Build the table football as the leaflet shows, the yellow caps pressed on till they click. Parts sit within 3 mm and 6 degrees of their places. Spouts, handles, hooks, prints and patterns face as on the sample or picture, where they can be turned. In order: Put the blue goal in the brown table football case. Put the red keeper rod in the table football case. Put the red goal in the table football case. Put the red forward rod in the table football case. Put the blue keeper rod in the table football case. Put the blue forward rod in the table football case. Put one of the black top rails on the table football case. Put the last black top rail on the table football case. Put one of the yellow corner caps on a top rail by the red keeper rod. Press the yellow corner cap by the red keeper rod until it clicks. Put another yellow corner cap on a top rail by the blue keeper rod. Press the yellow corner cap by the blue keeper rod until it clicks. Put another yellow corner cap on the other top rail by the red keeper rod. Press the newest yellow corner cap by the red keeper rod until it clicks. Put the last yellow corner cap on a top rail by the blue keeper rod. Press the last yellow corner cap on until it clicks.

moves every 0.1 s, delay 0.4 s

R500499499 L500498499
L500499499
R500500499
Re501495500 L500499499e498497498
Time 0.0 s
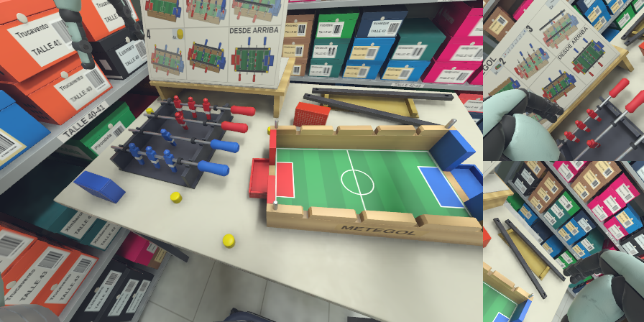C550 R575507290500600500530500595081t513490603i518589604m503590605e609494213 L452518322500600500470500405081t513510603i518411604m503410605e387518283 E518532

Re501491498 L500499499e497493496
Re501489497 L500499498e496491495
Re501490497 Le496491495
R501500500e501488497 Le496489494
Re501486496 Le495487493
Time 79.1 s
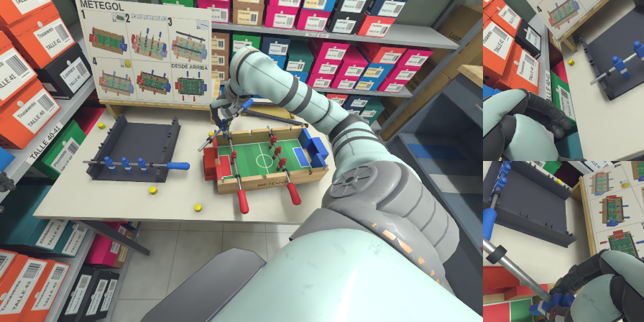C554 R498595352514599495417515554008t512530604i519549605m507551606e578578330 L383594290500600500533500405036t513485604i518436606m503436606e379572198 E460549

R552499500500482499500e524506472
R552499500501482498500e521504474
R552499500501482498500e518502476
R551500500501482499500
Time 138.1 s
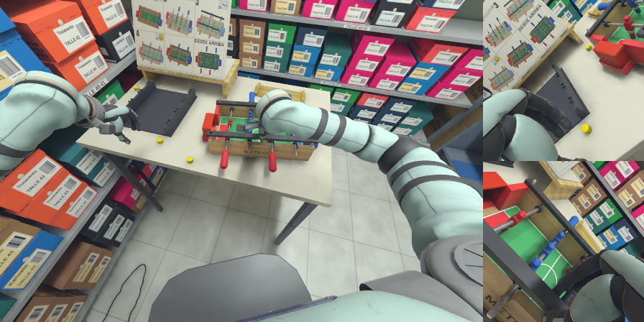C555 R517608350500600500507500600015t513525605i518553606m503553605e587577306 L425594337500600500484500401036t513485604i518436606m503436606e378571258 E488549

hold
hold
R500500499500499500500
R499501499
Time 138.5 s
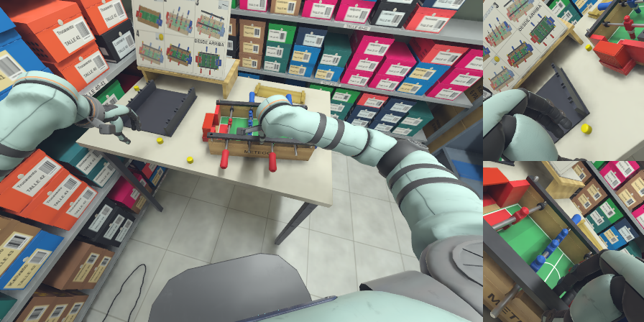C555 R518611351500600501507499600015t513525605i518553606m503553605e587579306 L425594337500600500484500401036t513485604i518436606m503436606e378571258 E488549

R500502499
R500502499
R500501499
hold
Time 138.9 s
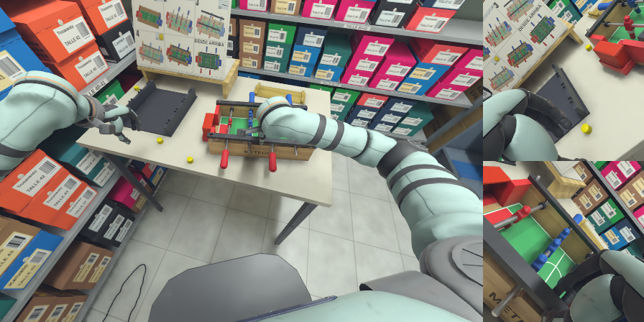C555 R517612351500600500506500600015t513525605i518553606m503553605e587579306 L425594337500600500484500401036t513485604i518436606m503436606e378571258 E488549

hold
hold
R500501499
R500503499
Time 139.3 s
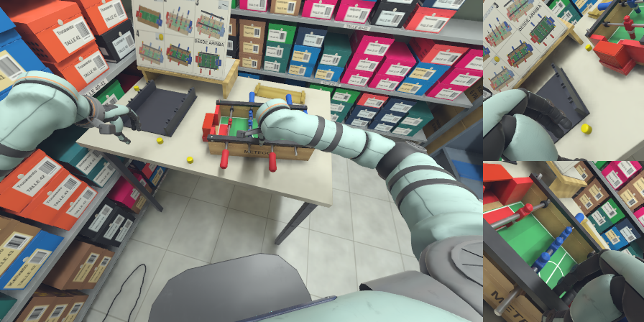C555 R517613351500600500506500600015t513525605i518553606m503553605e587580305 L425594337500600500484500401036t513485604i518436606m503436606e378571258 E488549

R500503499
R500503499
R501502499
hold
hold
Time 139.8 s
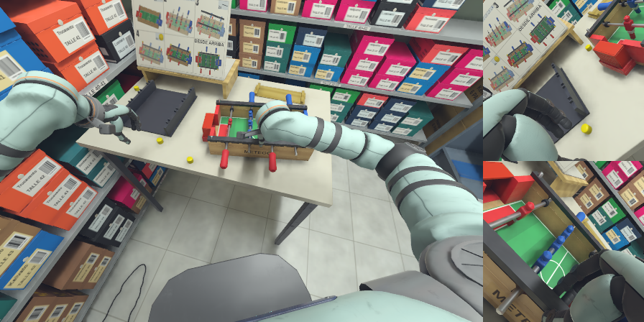C555 R517614351500600500507500600015t513525605i518553606m503553605e587580305 L425594337500600500484500401036t513485604i518436606m503436606e378571258 E488549

R500500499t501503499 L500501503500496500500
Rt500501500i500499500m500499500 L500504508500492500500
R500499499t500499500i500501500m500501500 L500507512500488500500
R500497499t500499500i500502500m500502500 L500510516500484500500
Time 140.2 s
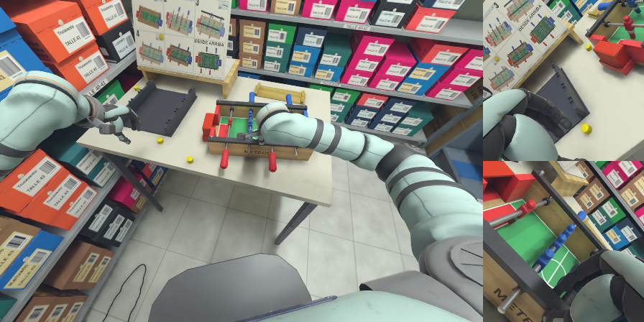C555 R517615351500600501507499600015t513525605i518553606m503553605e588581305 L425594338500600500484500401036t513485604i518436606m503436606e378571259 E488549

R500491499t500498500i500502500m500503500 L499512518501482500500
R501484498t500501500i500500499m500501500 L499511518501482501500
R504475495500498500500t500497500i500503500m500503500 L499511517500482501500
R507467492500495500500t500492500i500508500m500507500 L499511517500482500500
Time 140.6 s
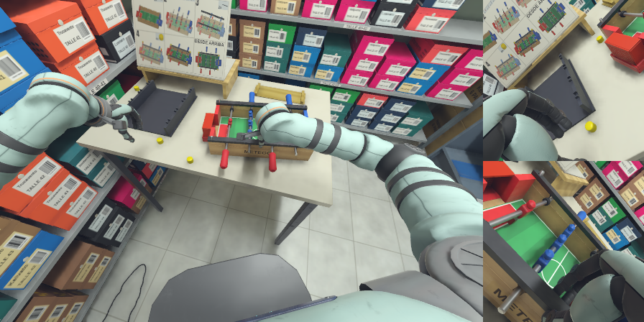C555 R517615351500600500507500600017t513524605i518554606m503554605e587581305 L425597343500600499502499400036t513485604i518436606m503436606e382573263 E488549

R513469486499490500500t500491500i500510500m500509500 L500511517501482500500
R519474480499487500500i500507500 L500511518501482500500
R520478479500487500500 L499511518501482500500
R517482482500488500500 L499512518501482501500
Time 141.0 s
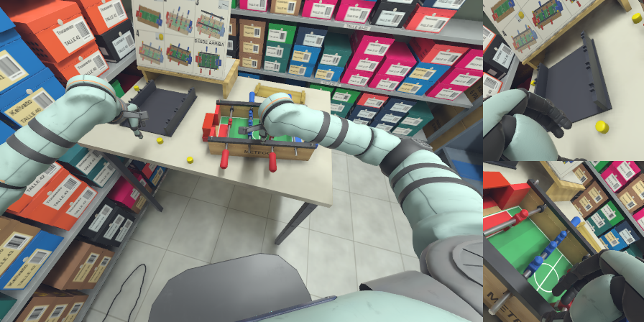C555 R519605349500600500503500600024t512521605i518557605m503558605e590575306 L424603351500600499530499405036t513485604i518436606m503436606e388575270 E488549

R512487487499491500500e515495490 L499518517500482501500
R507492492499495500500 L498523516500483500500
R503496496 L498530513501487500500
R500497499500499499500 L499533508501491500500
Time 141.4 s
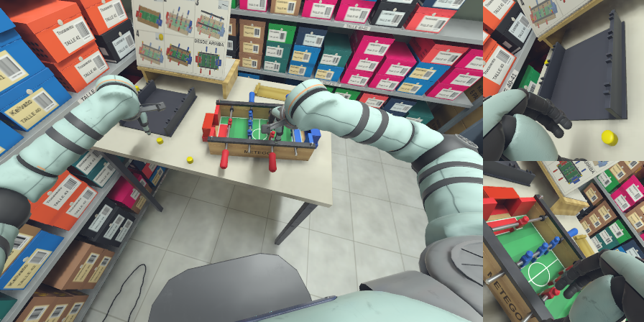C555 R526596342499600501486499599037t512515605i518564605m503564605e599570302 L423608359500600500552499415036t513485604i518436606m503436606e395576275 E488549

L500526502
L500516499501499500500
R500498498 L500507499
hold
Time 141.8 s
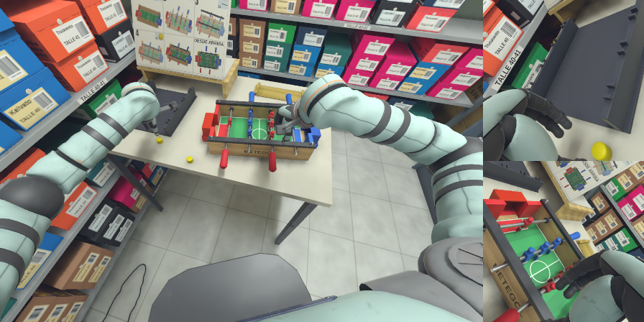C555 R528594339499600500479500598037t512515605i518564605m503565606e604568298 L423620366500600499570499429036t513485604i518436606m503436606e405579281 E488549

L500499498
hold
hold
hold
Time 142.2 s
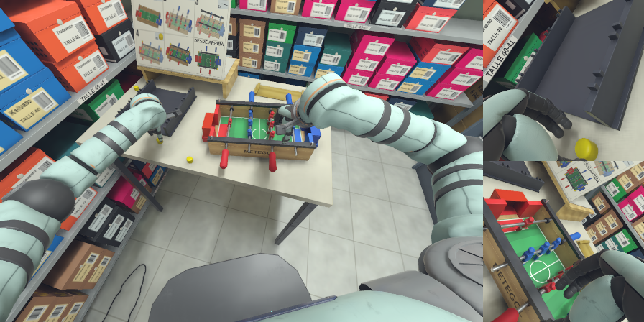C555 R528593339500600500478500598037t512515605i518564605m503565606e604568299 L423627367500600500572500431036t513485604i518436606m503436606e408581281 E488549

hold
R499499498
hold
R499498499
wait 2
L500504500
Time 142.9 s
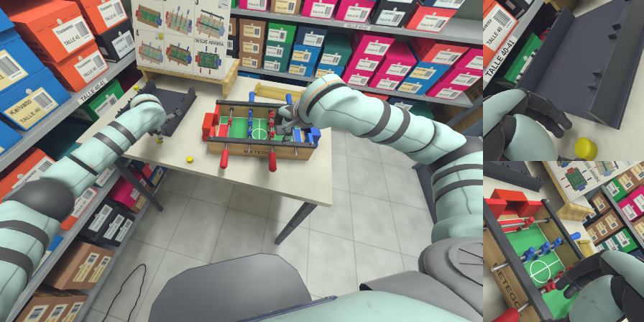C555 R528593339500600500478500598037t512515605i518564605m503565606e604568299 L423627366500600500572500431036t513485604i518436606m503436606e408582281 E488549

L500510500t500497501i500503500m500504500
L500511500t500495501i500506500m500506500
L500509499t500495500
L500504499t500494500i500506500m500506500
Lt500494500i500506500m500506500
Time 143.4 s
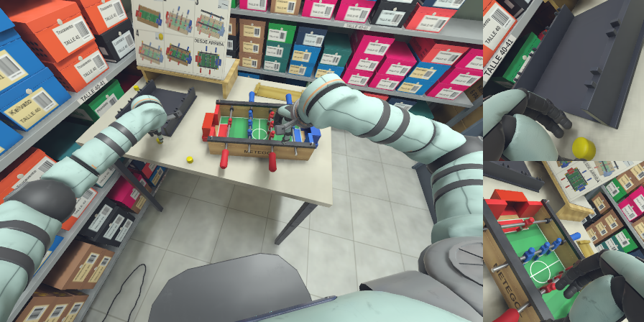C555 R528593339500600500478500598037t512515605i518564605m503565606e604568299 L423630367500600500572500430035t513485604i518437606m503437606e409582281 E488549

Lt500495500i500506500m500506500
Lt500495500i500506500m500506500
Lt500499500i500501500m500506500
Lt500495499i500503499m500501499
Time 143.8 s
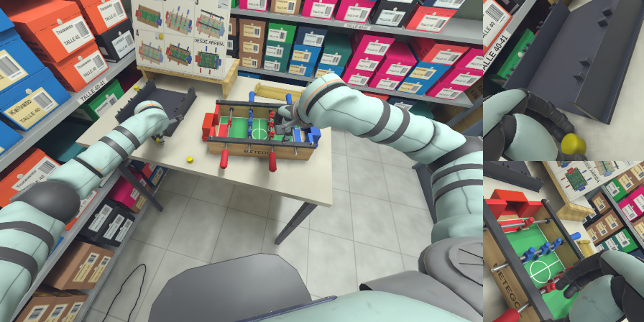C555 R528593339500600500478500598037t512515605i518564605m503565606e604568299 L423633367500600500572500431021t513478605i518444606m503445606e410583281 E488549

Lt501490497i499505498m501501498
Lt500492498i500504499
L500497498
L500491498
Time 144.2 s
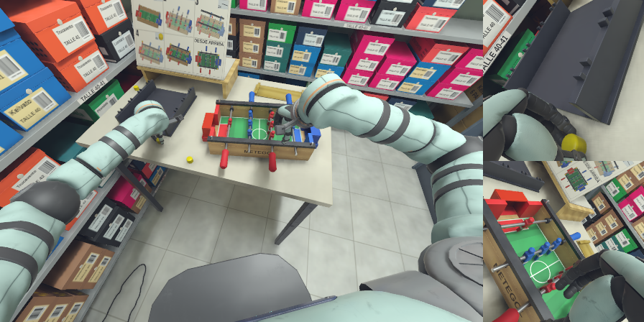C555 R528593339500600500478500598037t512515605i518564605m503565606e604568299 L423632367500600500572500431017t513478605i518447606m503449606e410583281 E488549

L500482499
L501469499e496488504
L504458497500502501500t501494498i499505498e494485504
L512454495500507500500e494486504
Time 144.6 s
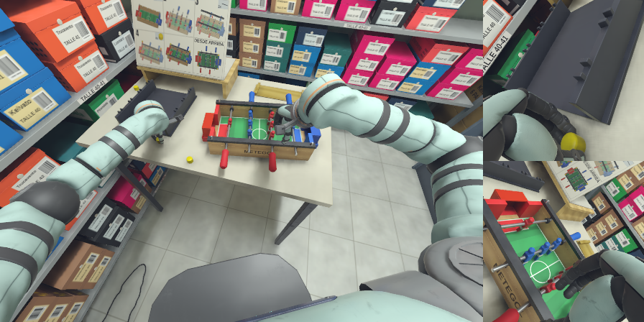C555 R528593339500600500478500598037t512515605i518564605m503565606e604568299 L423631367500600500572500431016t513476605i518447606m504447605e409583281 E488549

L519455494500511500500t501493498m500503499
L526467492500515500500t501492498
L531479491500518500500
L532488491499518500500
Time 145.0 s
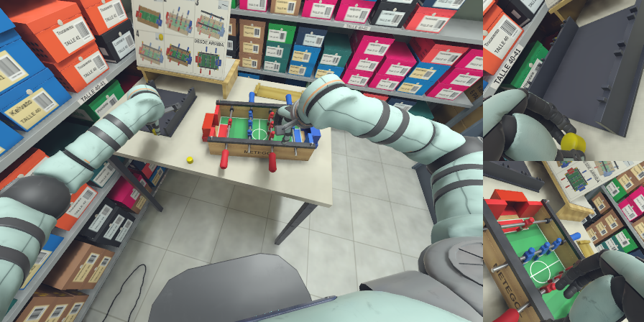C555 R528594339500600499478501598037t512515605i518564605m503565606e604568299 L426615366500600500568500427016t513476605i518447605m504447605e406578282 E488549

L532491491499518500500
L532492491500519500500
L533493491500519499500
L532493491500518499500
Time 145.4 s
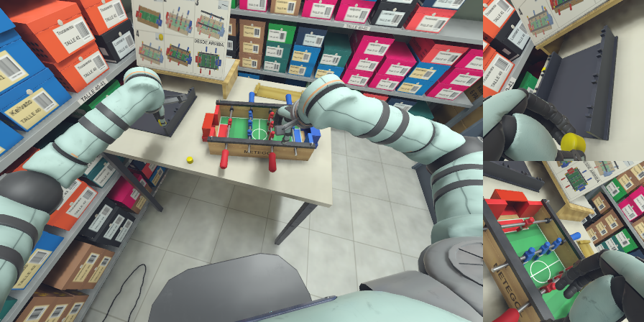C555 R528594339500600500478501598037t512515605i518564605m503565606e604568299 L439605363499600500548501412016t513476604i518447605m504448605e406576283 E488549

L532492491500518499500
L532492491500518500500
L532493490500518500500
L531493490500518499500
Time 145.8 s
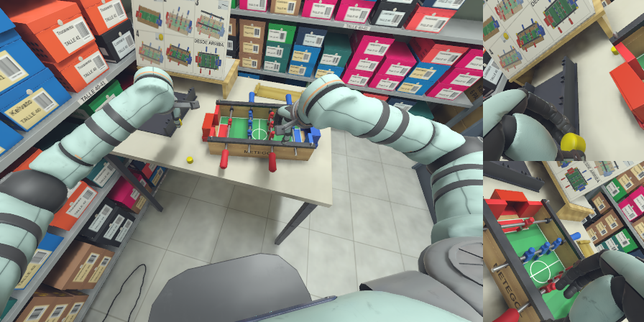C555 R528594339500600500478500598037t512515605i518564605m503565606e604568299 L452602360500600500524500403016t513476604i518447605m504448605e407576283 E488549

L529494491500518499500
L524503493500514500500
L517513495500510500500
L509516497
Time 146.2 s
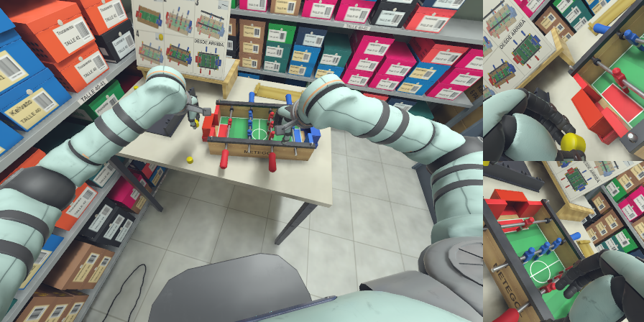C555 R528594339500600500478500598037t512515605i518564605m503565606e604568299 L468599356500600501492501400016t513476604i518447605m504448605e411576286 E488549

L502514498500502499500
L499507498
hold
hold
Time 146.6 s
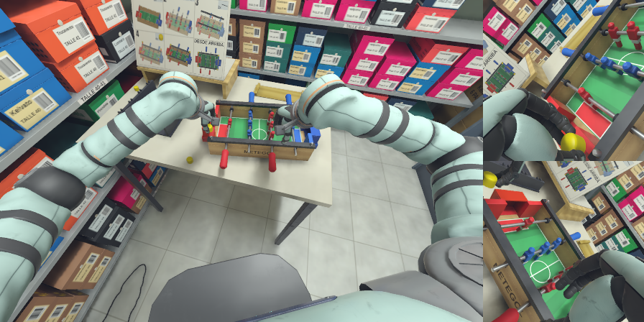C555 R528594339500600500478500598037t512515605i518564605m503565606e604568299 L476604354500600500477500403016t513476604i518447605m504448605e414578286 E488549

hold
L499503499
L499506499500499500500
L499506499
L499506499
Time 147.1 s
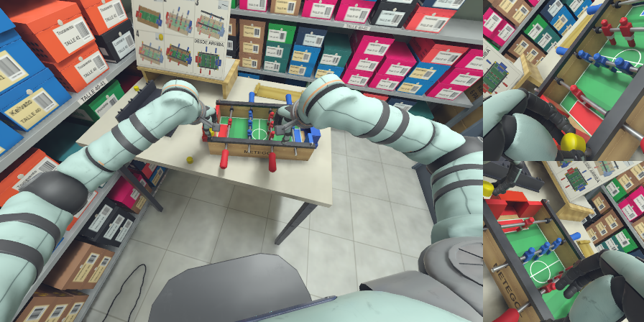C555 R528594339500600500478500598037t512515605i518564605m503565606e604568299 L476606354500600500476500403016t513476604i518447605m504448605e414580285 E488549

L499505499
L500504499
L500503499
hold
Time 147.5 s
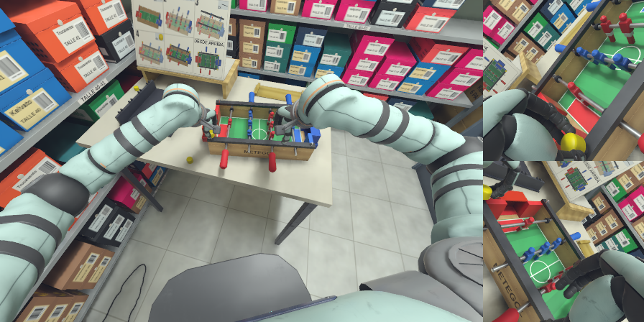C555 R528594339500600500478500598037t512515605i518564605m503565606e604568299 L476609354500600500477500403016t513476604i518447605m504448605e414581284 E488549

hold
hold
Lt500496499i500502500m500501500
Lt499500500i500501500m500499500
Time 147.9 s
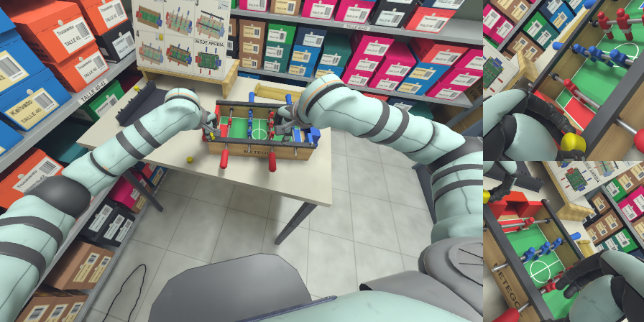C555 R528594339500600500478500598037t512515605i518564605m503565606e604568299 L476611354500600500477500403016t513476604i518447605m504448605e414582284 E488549

Lt500501500i500499500
Lt500501500i500498500m500498500
Lt500502500i500497500m500497500
Lt500502500i500497500m500497500
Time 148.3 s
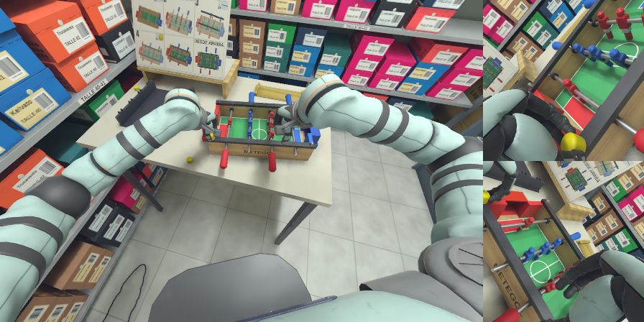C555 R528594339500600500478500598037t512515605i518564605m503565606e604568299 L476611354500600500477500403017t513477605i518447605m504448605e414582284 E488549

Lt500504500i500495500m500494500
hold
Lt500501500m500496500
hold
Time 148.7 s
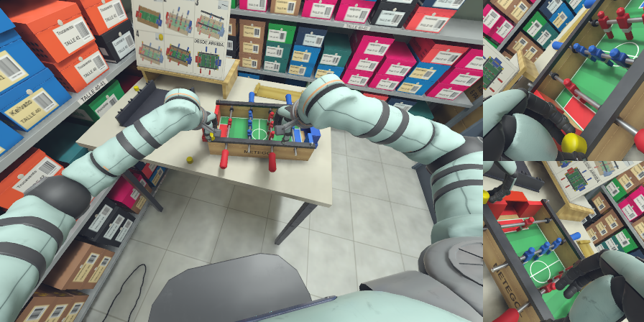C555 R528594339500600500478500598037t512515605i518564605m503565606e604568299 L476611354500600500477500403022t513479605i518445605m504446605e414582284 E488549

L499496498
L500492498
L501489501
L501488504
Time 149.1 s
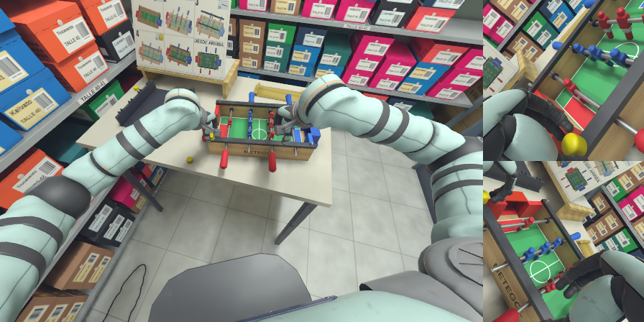C555 R528594339500600500478500598037t512515605i518564605m503565606e604568299 L476611354500600500477500403029t513482605i518441605m504440605e414582284 E488549

L502491508
L503495512
L502499510500500500500
L500502504
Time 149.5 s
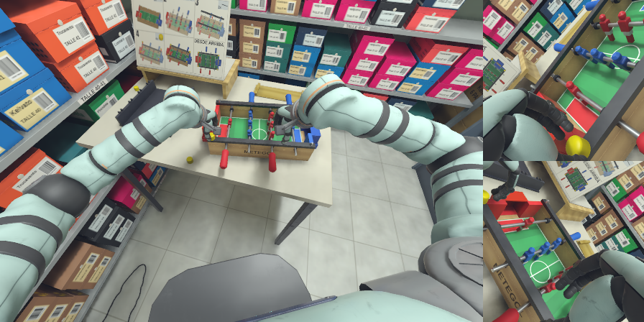C555 R528594339500600500478500598037t512515605i518564605m503565606e604568299 L476609354500600500477500403029t513482605i518440605m504440605e415581285 E488549

L500505499
L499510498
L499515499
L498518500
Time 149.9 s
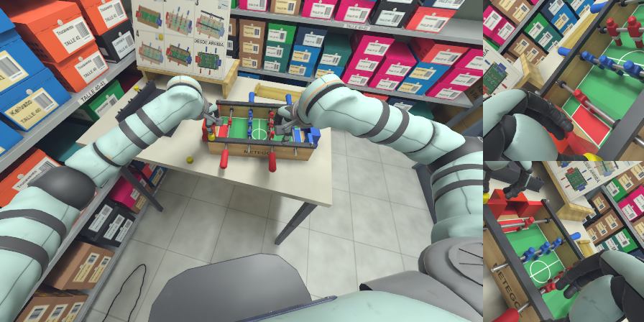C555 R528594339500600500478500598037t512515605i518564605m503565606e604568299 L478607359500600500476500403029t513482605i518440605m504440605e418578287 E488549

L498519500
L498519501
L499501503500500500500t502502501i500499500
Lt502503502
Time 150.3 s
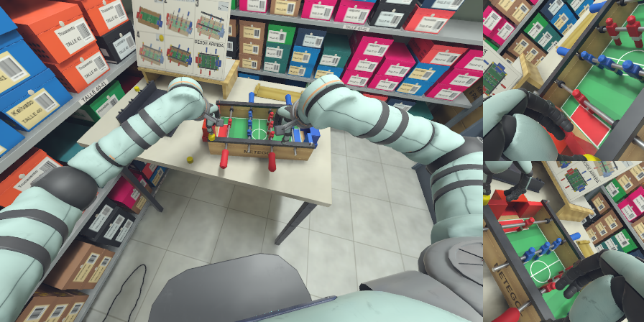C555 R528594339500600500478500598037t512515605i518564605m503565606e604568300 L478608360500600500476500403028t512481604i518440605m504440605e418579288 E488549

hold
hold
Lt500498500
L499501498
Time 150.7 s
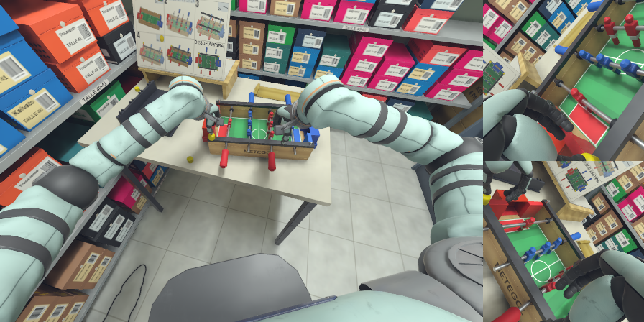C555 R528594340500600499478501598037t512515605i518564605m503565606e603568300 L478608360500600498476498403029t512482604i518440605m504440605e419578288 E488549

L499500499
Lt501500500
R499499499 L498503498
L497505496502500500500
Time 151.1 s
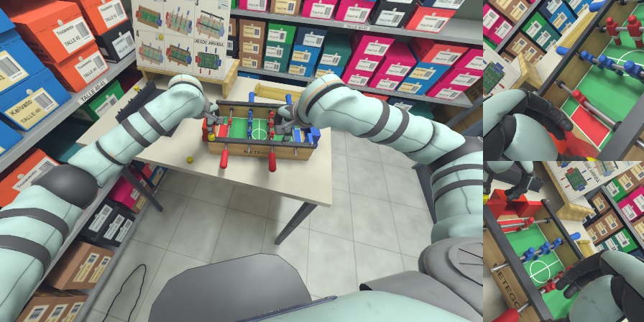C555 R528594339500600500478500598037t512515605i518564605m503565606e604568299 L478608360500600499476499403030t513482605i518440605m504440605e419578288 E488549

L497501497t500499500
L497497497
L496497491
L496499485t499501500
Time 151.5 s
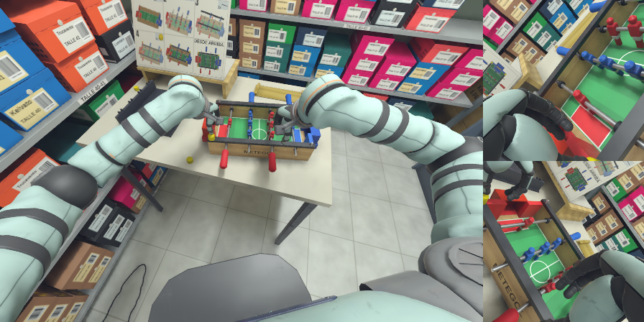C555 R528594339500600500478500598037t512515605i518564605m503565606e604568299 L478608359500600499476499403030t513482605i518440605m504440605e418579287 E488549

L496503486
L498507490
L499509496
L499509499
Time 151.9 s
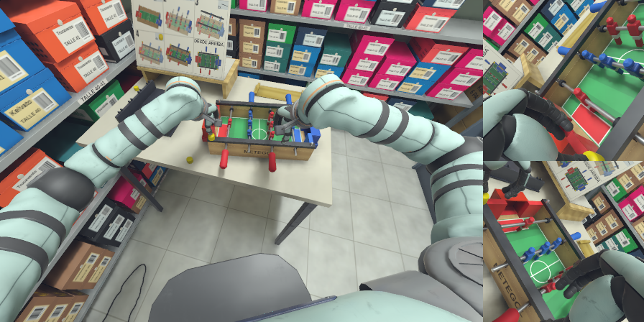C555 R528594339500600499478501598037t512515605i518564605m503565606e604568299 L477607357500600500476500403029t513481605i518440605m504440605e416579286 E488549

L500505499
hold
hold
Lt500497500i500503500m500502500
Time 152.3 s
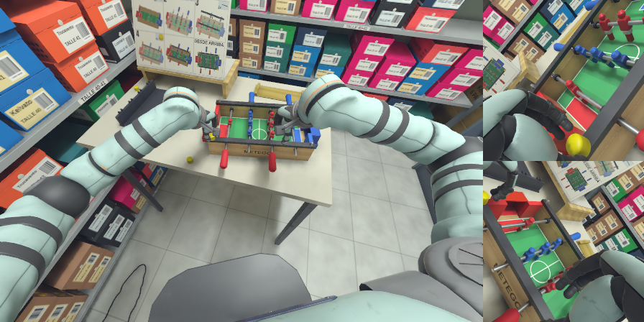C555 R528594339500600500478500598037t512515605i518564605m503565606e604568299 L476611354500600501476501403030t513482605i518440605m504440605e414582284 E488549

Lt500495500i500505500m500505500
Lt500495500i500505500
Lt500495500i500506500m500505500
Lt499500500i500506500m500505500
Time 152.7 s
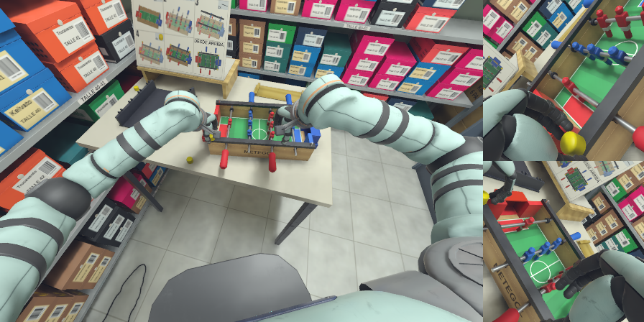C555 R528594339500600500478500598037t512515605i518564605m503565606e604568299 L476612354500600501476501403029t513481605i518440605m504440605e414583283 E488549

Lt500501500i500506500m500505500
Li500501499m500505500
Lm500505500
Lm500505500
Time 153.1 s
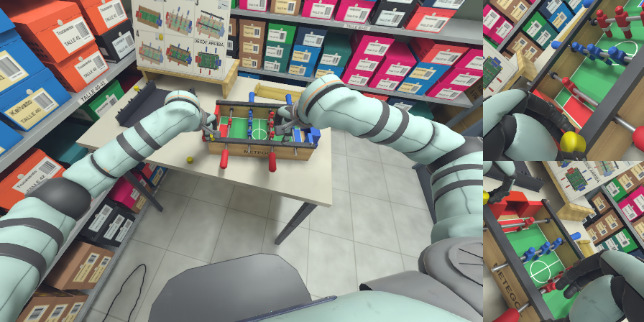C555 R528594339500600500478500598037t512515605i518564605m503565606e604568299 L476612354500600501476501403019t513478605i518446606m504447605e414583283 E488549

Lt500494499i499505499m500500499
Lt500495499
L499498498m500500499
L499497499
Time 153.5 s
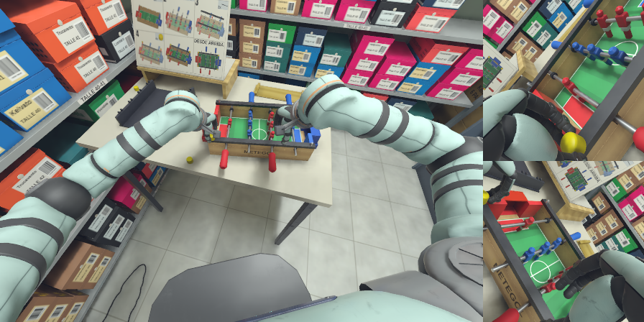C555 R528594339500600499478500598037t512515605i518564605m503565606e604568299 L476612354500600501476501403018t513479605i518447605m503451606e414583283 E488549

L499495499
hold
L499495499
hold
L499496498
hold
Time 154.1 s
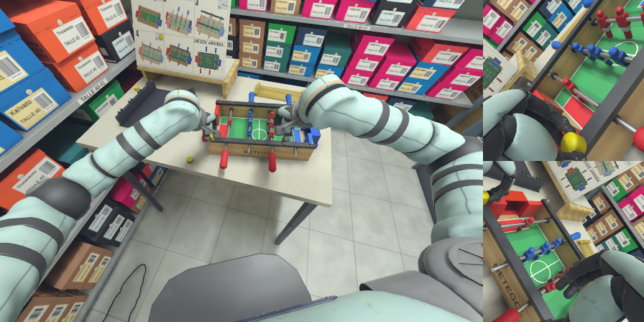C555 R528594339500600499478501598037t512515605i518564605m503565606e604568299 L476612353500600500476500403017t513478605i518447606m503450605e414583283 E488549

R499497498 Lt500497499i500503499
R497491498 Lt500499500i500501500
R493485499500499500500 Lt500501500i500499500m500499500
R483488500500496500500 L499496498t500501500i500499500m500498500
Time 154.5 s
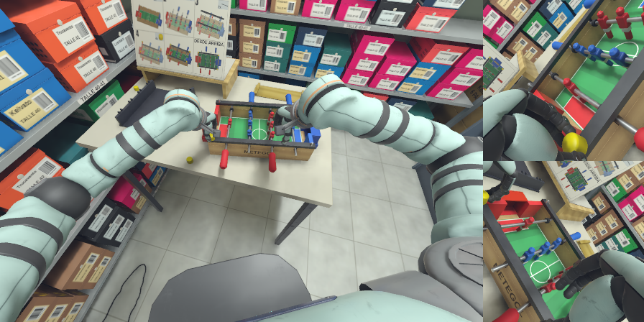C555 R528594339500600500478500598037t512515605i518564605m503565606e604568299 L476611353500600501476501403017t513478605i518447606m503450605e414583283 E488549

R472496501500493500500 L499495499t500502500i500498500m500498500
R460504502500491500500 L499490499t500503500i500498500m500497500
R452509502500489500500 L498484498
R449512502500488500500e457521514 L491478497500498500500t500506500i500493500m500490500
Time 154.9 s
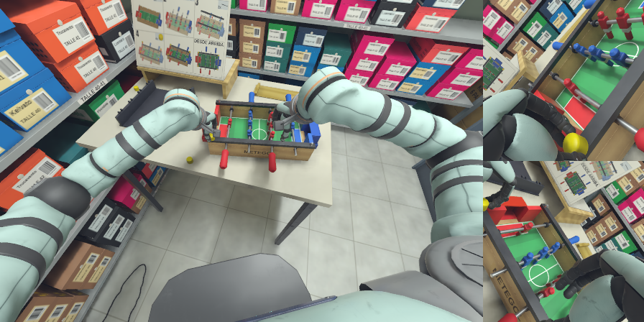C555 R524590339500600499476501597037t512515605i518564605m503565606e601566302 L476611354500600501476501403019t513479605i518446606m503449605e414582284 E488549

R449512502501489500500 L481475494500496500500t500506500i500491500m500489500
R449512502501489501500 L468481489500493500500t500504500
R449512502501488501500 L456489486500490500500t500501500m500496500
R449512502501488501500 L451492485500489500500
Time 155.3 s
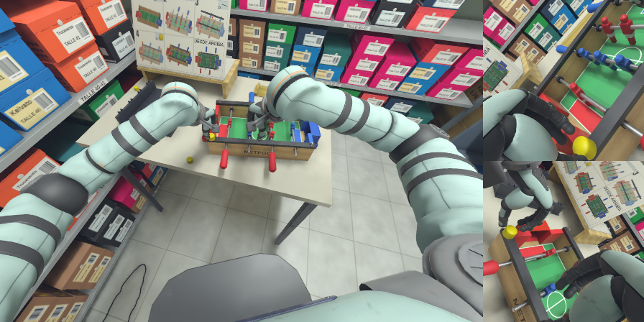C555 R508593340501600499462501593037t512515605i518564605m503565606e589570308 L475606353500600501477501403024t513481605i518444606m503446605e414581284 E488549

R449513502500488501500 L449493485499488500500
R451515502500489501500 L449493485499488500500
R453518502501489501500 L449493485500488500500
R459527502501490501500 L450493485500488500500
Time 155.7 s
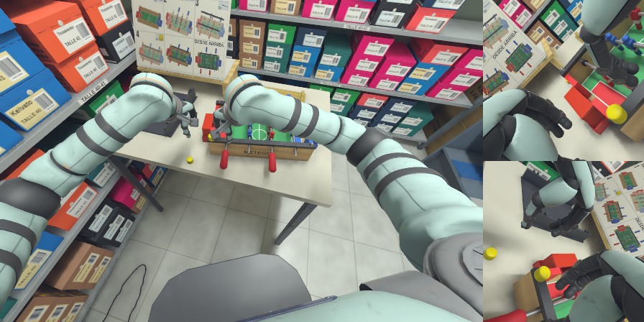C555 R482600342501600499445501583037t512515605i518564605m503565606e566577313 L457599348500600501491501400038t512486605i518435606m503436605e400578278 E488549

R467535502501492501500 L451493485499488500500
R479538501501495501500 L457493487499489501500
R489537500501497501500 L464494489500491501500
R497528500 L475495492500494501500
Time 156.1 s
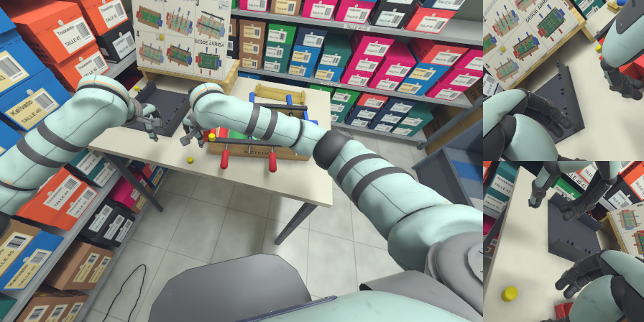C555 R464608344501600499433501574037t512515605i518564605m503565606e553579313 L437597343501600501507501400038t513486605i518435606m503436605e390576270 E488549

R501517500 L485496495500496500500
R502508500 L494498497
hold
R501499499 L501498499
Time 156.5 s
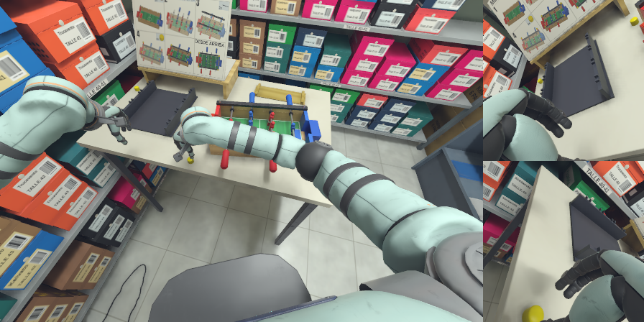C555 R455624344501600500428501569037t512515605i518564605m503565605e544585309 L419595338500600501522501402038t513486605i518435606m503436605e380572259 E488549

hold
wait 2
R502498499 L502498500
L503498500
R502498499
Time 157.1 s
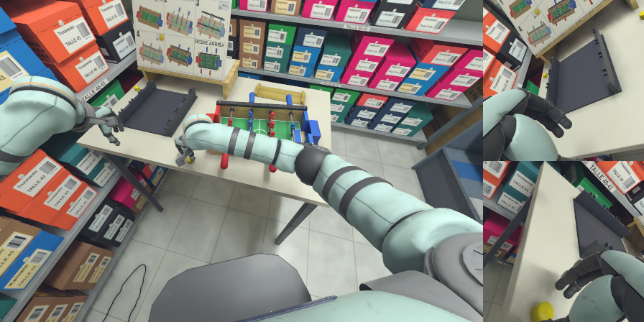C555 R455628345500600500428500569037t512515605i518564605m503565606e543587308 L416594337501600501524501403038t513486605i518435606m503436605e377571257 E488549

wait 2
R502504500
R502509500t500505500i500497500m501497500
R502510499t500507500i500495500m501494500
R501509499t500507500i500495500
